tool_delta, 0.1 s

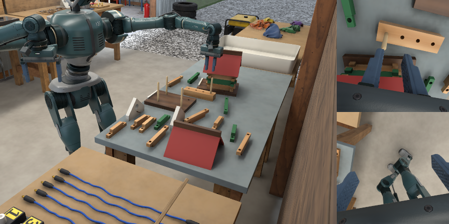R -467 455 1112, 1 100 -1, -100 1 -8, 110. L 244 552 1570, 0 100 0, -89 0 45, 28. Base. Camera 736, 2 47 89, 100 -4 0

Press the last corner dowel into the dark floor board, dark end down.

R500500500 L492484522501499500500
